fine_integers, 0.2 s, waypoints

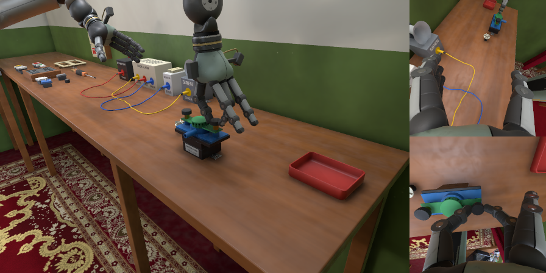R 526 -147 102, 2 -9 -100, 16 -98 10, 19, tips 0 -19 144, 23 89 140, 0 18 146, -23 89 140. L 486 319 190, 24 -77 -59, -93 -37 10, 126, tips 0 76 145, 23 -74 147, 0 -74 147, -23 -74 147. Base. Camera 198 -604 335, 49 75 -44, 82 -56 -5
52598,-14740,10224,30352,2486,214,1939,0,-1942,14423,2303,8873,14024,0,1766,14639,-2303,8873,14024,48550,31883,19024,20036,-12930,9270,12610,0,7575,14485,2303,-7409,14653,0,-7409,14653,-2303,-7409,14653,0,0,0

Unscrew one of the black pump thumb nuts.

52377,-14628,10287,29059,9266,519,483,0,-1142,14123,2303,8899,14025,0,466,14139,-2303,8898,14026,48533,31862,19021,20047,-12943,9273,12610,0,7576,14485,2303,-7410,14652,0,-7410,14652,-2303,-7410,14652,-10,-21,2
